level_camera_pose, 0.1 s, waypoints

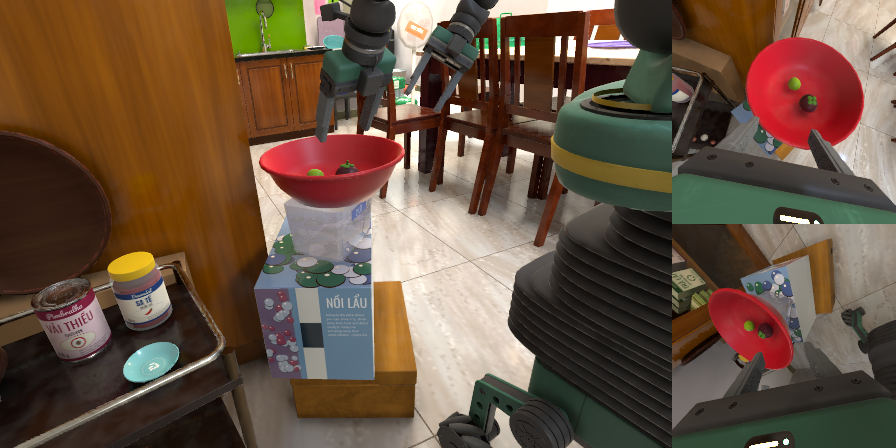R 192 152 917, -54 78 -32, 84 53 -12, 67. L 4 160 710, -23 87 44, 85 -4 52, 84. Base. Camera 920, -3 45 89, 100 7 0
R548538479446578468584553488067 L501540427477587544585496552084 B500500500

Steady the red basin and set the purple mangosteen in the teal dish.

R541544486452582470582554519062 L504546446478592532582499558084
